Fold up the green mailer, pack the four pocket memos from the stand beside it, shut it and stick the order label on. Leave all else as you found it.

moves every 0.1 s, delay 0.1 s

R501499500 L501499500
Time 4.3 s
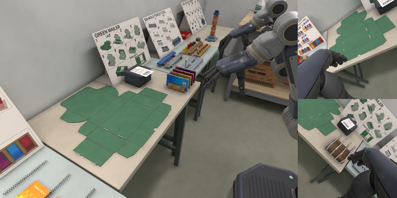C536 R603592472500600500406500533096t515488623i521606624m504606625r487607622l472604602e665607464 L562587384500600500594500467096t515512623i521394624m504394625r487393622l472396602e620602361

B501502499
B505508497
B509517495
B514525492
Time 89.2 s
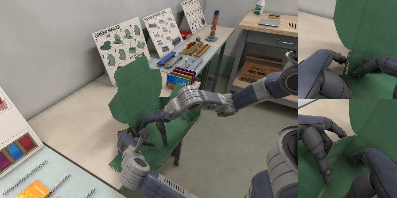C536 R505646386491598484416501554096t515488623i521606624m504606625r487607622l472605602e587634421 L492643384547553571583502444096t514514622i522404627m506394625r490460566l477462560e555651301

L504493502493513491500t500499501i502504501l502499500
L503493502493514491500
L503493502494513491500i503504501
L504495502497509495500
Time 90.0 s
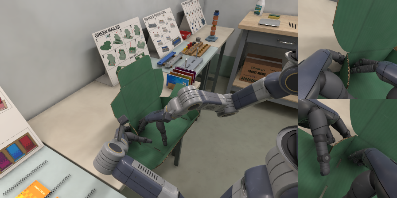C536 R505646386491598484416501554096t515488623i521606624m502609625r487607622l472605602e587634421 L492640383569551552568481429096t515513623i522398625m506394625r490460566l479461560e536644306

Rm503503500 Li504509502
hold
Rm503502500 Li503510502
Li503509502
Rm503502500 Li503509502
Rm503501500 Li503510502
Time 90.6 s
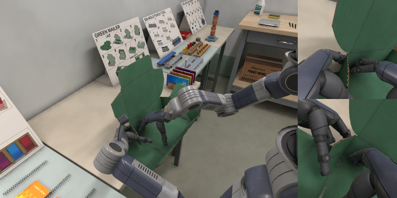C536 R505646386491598484416501555096t515488623i521606624m503608625r487607622l472605602e587634421 L492640383569551551567481429096t515513623i524399625m506394625r490460566l479461560e536644306

Rm503501501
hold
Rm503501501 Li502509502
Rm503500500
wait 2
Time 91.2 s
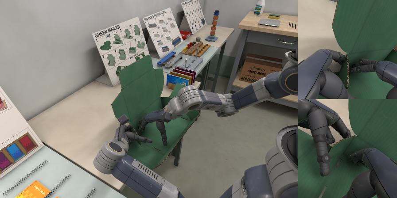C536 R505646386491598484416501555096t515488623i521606624m504608625r487607622l472605602e587634421 L492640383569551551567481429096t515513623i524400625m506394625r490460566l479461560e536644306

Rm503500501
Rm503499501
hold
Li501509502
hold
hold
Rm503498500
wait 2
Rm503498501
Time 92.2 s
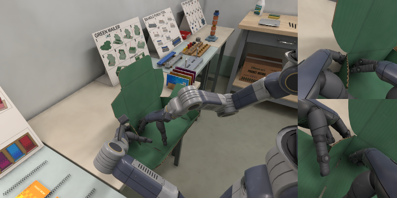C536 R505646386490598484416501555096t515488623i521606624m504607625r487607622l472605602e587634421 L492640383569551551567481429096t515513623i523399625m506394625r490460566l479461560e536644306

hold
hold
Rm502498501
hold
hold
hold
hold
Rm502497501
hold
hold
hold
hold
hold
hold
Rm501497501
hold
hold
hold
hold
hold
Rm502496501
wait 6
Rm502496502
hold
hold
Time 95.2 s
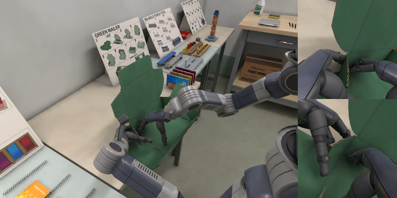C536 R505646386490598484416500555096t515488623i521606624m504606626r487607622l472605602e587634421 L492640383569551551567481429096t515513623i523399625m506394625r490460566l479461560e536644306

Rm502496501
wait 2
R501505499497499496500 L503497501500502500500
R500502500497500496500 L502495502500502499500
R499499501 L501493502500501499500
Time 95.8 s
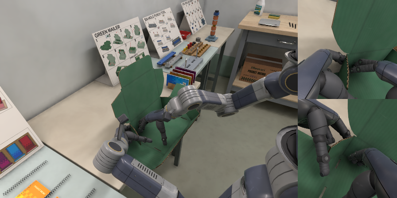C536 R505646387491598484416501555096t515488623i521606624m505604626r487607622l472605602e587634421 L492639384570551551567480428096t515513623i523401626m506394625r490460566l479461560e535644306

R499498502498500497500m500499500 L500493502500501499500
R497498504m500502499 L498495503500500499500
R494499506498498499500m499503499r500501499 L496497503500499500500i501506501
R492500507498497499500m499505499 L495498504500498501500i500505501
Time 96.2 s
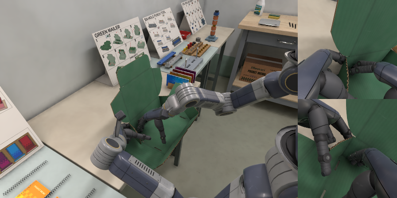C536 R503645388493598483417503555096t515488623i521606624m506601626r487606622l472605602e585632422 L491638385570550551567478429096t515513623i524403626m506394625r490460566l479461560e533643307

R492501508499497499500m499506499 L495498505500498500500
R492501508500497499500m498507499 L494498504501498500500
R492500507499497499500 L494498504501498501500
R492500507499498500500m498508498 L495498504501497501500
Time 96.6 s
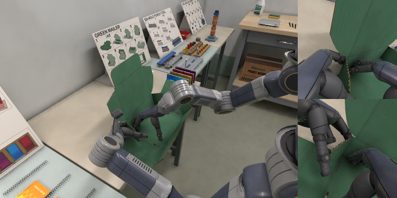C536 R500645391494598482414504551096t515488623i521606624m505602626r487607621l472605602e585631423 L487638387569550553569478431096t515512623i523402626m506394625r490460566l479461560e532642308

R493500507499498500500m499508498 L495498504500497500500
R496500505m499508498
R499501502m499508498 Li500506501
R501506500
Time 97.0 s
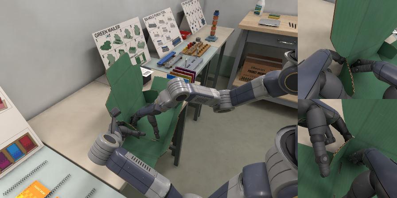C536 R497645393494598481413504549096t515488623i521605624m504607625r487607621l472605602e584630424 L485638389567550555571478433096t515512623i523402626m506394625r490460566l479461560e531641309

R502510499
R502508499m500501500 Li501505501
Rm500500501
Ri501502499m500498502r500499501
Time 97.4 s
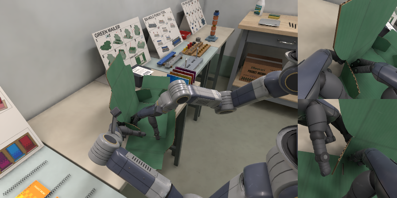C536 R497646393492598482413502549096t515488623i521605624m504611623r488608621l472605602e586631423 L485638388567550555571478434096t515512623i522402626m506394625r490460566l479461560e531641309

Rm500497502
Ri500503499m500497502 Li502505501
Rm500496502
hold
R501506499498499497500i500504498m500495503
Ri500503498m500494503 L501498500
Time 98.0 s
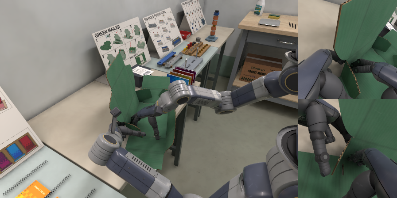C536 R497646393492598483413501549096t515488623i521604625m504610624r488607622l472605602e586631423 L485638389567550555571478434096t515512623i523402626m506394625r490460566l479461560e531641309

Ri500502499m500493503
Ri500499501
Ri500497502m500493502
Ri500496502m500493502
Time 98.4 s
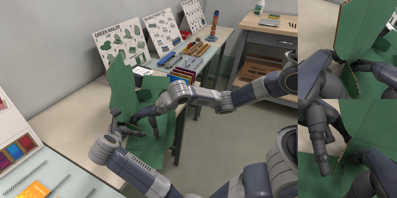C536 R497646393491598483413501549096t515488623i521603624m504609625r488607622l472605602e586631423 L485638389567550555571478434096t515512623i523403626m506394625r490460566l479461560e531641309

Ri501498500m500493502
Ri500502499m500492502
Ri500505498 Li502504501
Ri500507498
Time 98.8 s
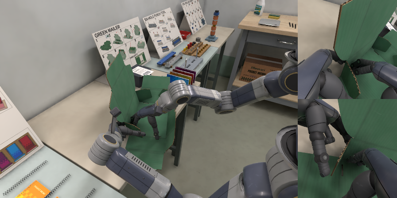C536 R497646393491598483413501549096t515488623i521598626m504608625r488607622l472605602e586631423 L485638389567550555571478434096t515512623i523403626m506394625r490460566l479461560e531641309

hold
Rm501492502
Ri500505498m501491502 Li501505501
Ri500505498
Ri500506498m501490502 Li501504501
Ri501507497
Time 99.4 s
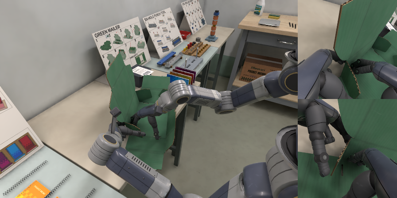C536 R497646393491598483413501549096t515488623i521602625m504608625r488607622l472605602e586631423 L485638389567550555571478434096t515512623i523403627m506394625r490460566l479461560e531641309

Ri501508497m500490502 Li501503501
Ri501508497m500489502 Li501502500
Ri501509497 Li501501500
Ri501510496m500488502
Li502501500
R502507498i501510496 Li502503501
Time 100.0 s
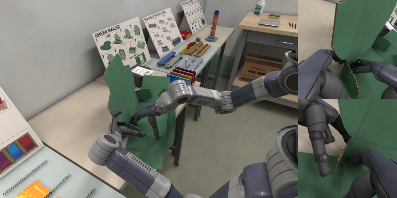C536 R497646393491598483413501549096t515488623i521603625m504608625r488607622l472605602e586631423 L485638389567550555571478434096t515512623i523401626m506394625r490460566l479461560e531641309

Rm500487502 Li502502501
Li502503501
hold
hold
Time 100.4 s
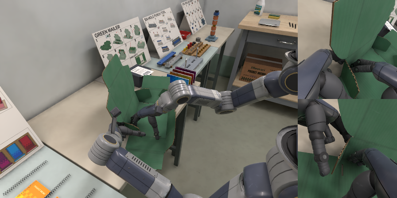C536 R497646393491598483413501549096t515488623i521604624m504608625r488607622l472605602e586631423 L485638388567550555572478434096t515512623i523399626m506394625r490460566l479461560e531641309

Rm500486502 Li501503500
Ri501510496 Li501502500
hold
Rm499486502 Li501503501
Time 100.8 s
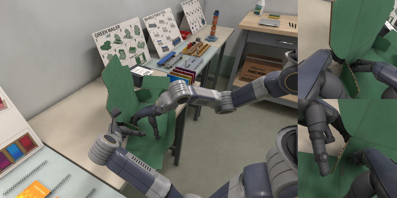C536 R497646393491598483413501549096t515488623i521604624m504608625r488607622l472605602e586631423 L485638389567550555571478434096t515512623i523399625m506394625r490460566l479461560e531641309

Li502504501
Ri501508497m499485502 Li502505501
Ri501507497 Li502506502
Ri501506498 Li501506502
Ri501504499 Li501507502
Ri501503499
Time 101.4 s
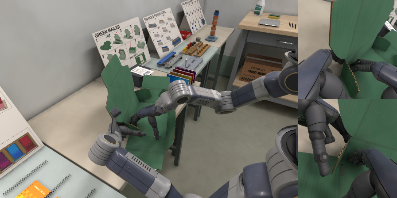C536 R497646393491598483413501549096t515488623i521604624m504607625r488607622l472605602e586631423 L485637389567550555571478434096t515512623i523400626m506394625r490460566l479461560e531641309

Ri501501500
Ri501500500
Ri501499501 Li501504501
Ri501498501
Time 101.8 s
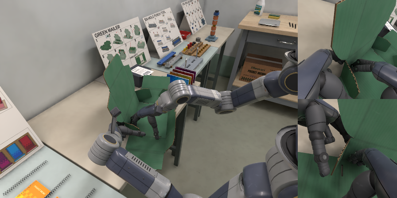C536 R497646393491598483413501549096t515488623i521602625m504605625r488607622l472605602e586631423 L485637389567550555571478434096t515512623i523401626m506394625r490460566l479461560e531641309

Ri501498501
Ri501498500m499489502 Li502502500
Ri500498500
Ri500504499m499491502 Li502501500
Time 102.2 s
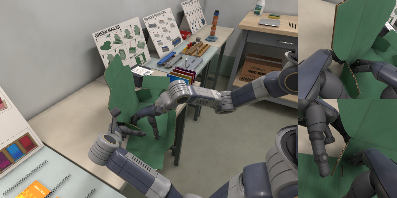C536 R497646393491598483413501549096t515488623i522599626m504603625r488607622l472605602e586631423 L485637389567550555571478433096t515512623i523402626m506394625r490460566l479461560e531641309

Ri500507499m499492502 Li501503501
Li500504501
Ri500506498m500493502 Li500504501
Ri500507498 Li500503500
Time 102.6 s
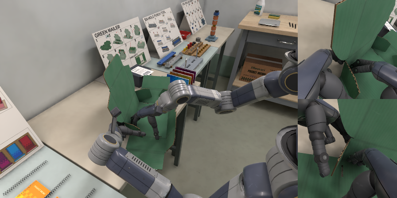C536 R497646393491598483413501549096t515488623i521601626m504604625r488607622l472605602e586631423 L485637388567550555571478433096t515512623i524401626m506394625r490460566l479461560e531641309

Ri500508497
Ri500508497m500493502 L502500499501499500500i501502500
Ri500509497m499493502 L503499496500497498500i501503501
Rm499494502 L502498495500495496500i501504501
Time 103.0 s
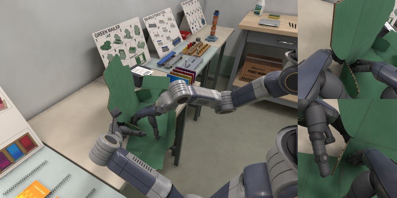C536 R497646393491598483413501549096t515488623i521602625m504605625r488607622l472605602e586631423 L486637388566550556572478434096t515512623i524400625m506394625r490460566l479461560e531641309

Ri500509496 L501498498499492494500i500506502
Ri500509496 L500499501499490493500i500508502
Ri500509496m500494502 L500499502498490493500i499508502
L499499502498492493500i499508502
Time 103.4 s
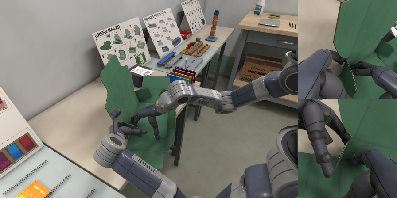C536 R497646393491598483413501549096t515488623i520603625m504605626r488607622l472605602e586631423 L486636388563545563577470444096t515512623i524400626m506394625r490460566l479461560e534643308

Ri501510495 L496499502498494491500
L494499502498497489500i499505501
Ri501510495 L492500501498499488500i499503500
Rm499495501 L493500496499500490500
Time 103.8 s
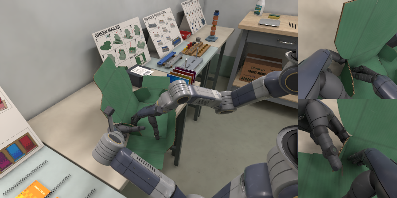C536 R497646393491598483413501549096t515488623i521605624m504605626r488607622l472605602e586631423 L484636389564538567576457451096t515512623i523404627m506394625r490460566l479461560e533642309

L496498486
R503504500 L497496476500499499500i500503501
R506497503m499496502 L498495468i500504501
R509490506i501504498m499496502 L498494464i501495499
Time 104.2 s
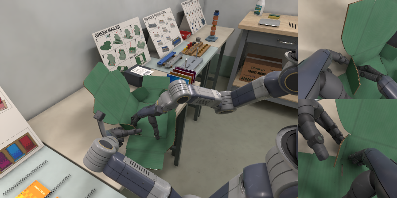C536 R498646393492598483413502549096t515488623i521609623m504605625r488607622l472605602e586631423 L481635382566534567573452452096t515512623i523405627m506394625r490460566l479461560e531641308

R510484508i500498501e498493508 L499494463500501500500i501490498
R508485506i500497501m500503499 L500495470i501490497
R505492503m501504498 L501497485i500494498
Rm501504498 L501499496
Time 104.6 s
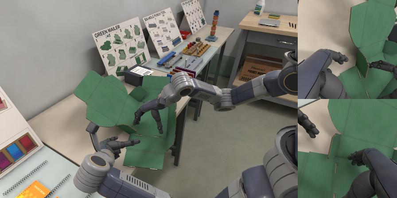C536 R501640396494598481413504549096t515488623i521606624m503603627r488607622l472605602e586630426 L480633368566534567573452452096t515512623i524396625m506394625r490460566l479461560e531642304

hold
hold
hold
L501500500
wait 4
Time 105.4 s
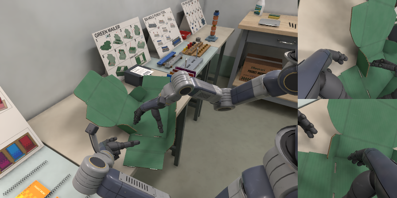C536 R501640396495598481413505549096t515488623i521606624m504606625r488607622l472605602e586629426 L480633368567534567573451452096t515512623i524394624m506394625r490460566l479461560e531642303

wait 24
R504487502502496503500t500510501i500490501m500494500r500495500l501496502
R508475504504492506500t500517501i500483501m500488500r500488500l501491505
R513472507505491507500t500516501i500485501m500488500
R517476511505491507500t500513500i500486500m500488500r500489499l500494503
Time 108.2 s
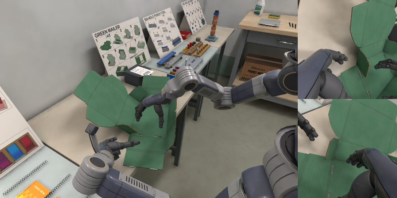C536 R503633397490598484409498542080t515500624i521593625m504597625r488598622l472598605e586629428 L480633368567534567573451452096t515512623i524394624m506394625r490460566l479461560e531642303

R521480514504491507500t500514500i500486500m500488500r500489500l500492503
R525483516504491507500t500513500i500487500m500488500r500488500l500491502e526506511
R527486518504491507500t500512500i500488500m500488500r500488500l500490502e531508510
R529490519504491507500t500510500i500488500m500488500r500488500l500487500e534511505
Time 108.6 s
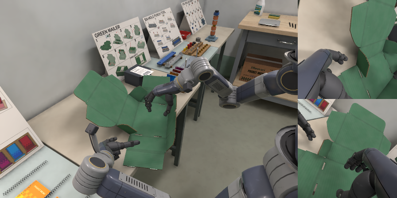C536 R512625404481598489405485529048t515516624i521576625m504582625r488584622l473588609e595630432 L480633368567534567573451452096t515512623i524394624m506394625r490460566l479461560e531642303

R529493519505491507500t500508500i500496500m500488500r500488500l500488500
R529496519505491507500t500506500i500496500m500490500r500489500l500489500
R528500518504491506500t501504499i500496499m500499499l500492500
R527503517504491506500t500501500i500497500m500498500r500497500l500497500
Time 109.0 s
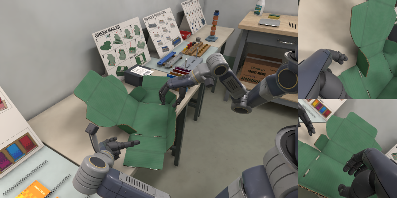C536 R524622412472596493405473514027t515526624i521568625m504568625r488569622l473573609e611637432 L480633368567534567573451452096t515512623i524394624m506394625r490460566l479461560e531642304

R523505516504490507500t500504499m500498500r500499500l500497500
R520507513505490507500t501513497i500495499m500495499r500499500
R516510509505491507500t500501500i500499500m499500500
R510513506504492506500t500506499i500496499m500499500
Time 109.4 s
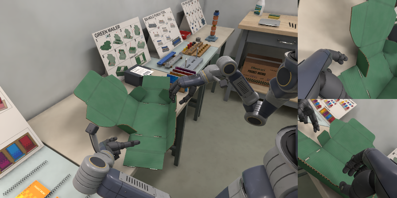C536 R533625419463593495407463498016t516534622i521563624m504566624r488567622l473569609e626644421 L480633368567534567573451452096t515512623i524394624m506394625r490460566l479461560e531642304

R502515504503494504500t499493502i500503501m500500501
R496516502502497502500i500503501
R493518501
R492518501
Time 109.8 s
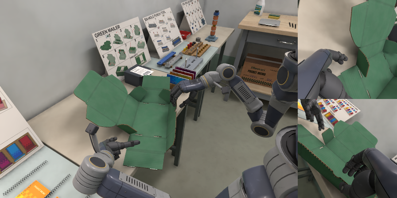C536 R533632420458591495410458490022t515529624i521565625m504566625r488567622l473569609e630649408 L480633368567534567573451452096t515512623i524394624m506394625r490460566l479461560e531642304

R492517500
R493516500
R496510500
R499503500
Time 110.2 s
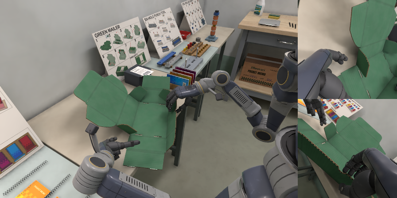C536 R530639421458591495410458490023t515528624i521566626m504566625r488567622l473569609e629651402 L480633368567534567573451452096t515512623i524394624m506394625r490460566l479461560e531642304

hold
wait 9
Rt500505500i500494500m500495500r500495500l500495500
hold
Rt500505500i500494500m500495500r500495500l500495500
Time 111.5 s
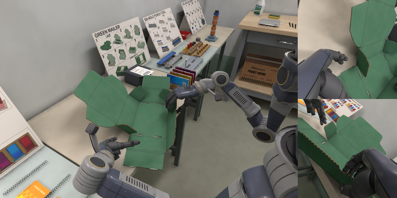C536 R529639421458591496410458490021t515529624i521565626m504565625r488566622l473568609e629651402 L480633368567534567573451452096t515512623i524394624m506394625r490460566l479461560e531642304

Rt500504500i500494500m500495500r500495500l500495500
Rt500504500i500494500m500495500r500495500l500495500
Rt500504500i500494500m500495500r500495500l500495500
Rt500504500i500494500m500495500r500495500l500495500
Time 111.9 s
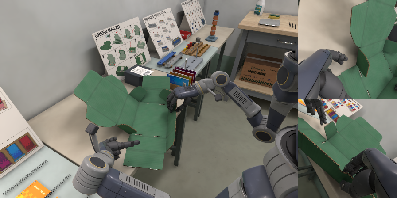C536 R529639421458591496410458490008t515535624i521557626m504558625r488559622l472561609e629651402 L480633368567534567573451452096t515512623i524394624m506394625r490460566l479461560e531642304

Rt500504500i500497499m500495500r500495500l500494500
Rt500503499i500496498m500499499r500492500l500492500
Rt501510496i499492496m500499498
Rt502519493i499491496m500498498
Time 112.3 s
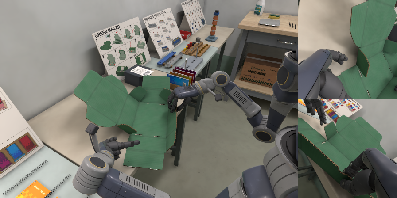C536 R529639421458591496410458491001t515536625i521552626m504553625r488552622l472553610e629651402 L480633368567534567573451452096t515512623i524394624m506394625r490460566l479461560e531642304

Rt502522491i499491495m500497498
Rt502523491i499490496m500496499r500499500l500499500
Rt502521492i499487495
Rt502518493i499485494r500497498
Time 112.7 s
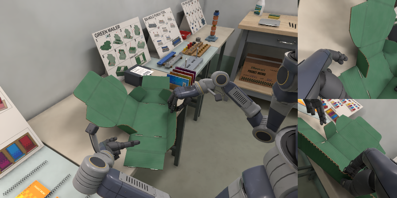C536 R529639421458591496410458491000t515539624i521554626m504551623r488548622l472550609e629651402 L480633368567534567573451452096t515512623i524394624m506394625r490460566l479461560e531642304

Rr501496498
hold
Rt500519492r500499499
hold
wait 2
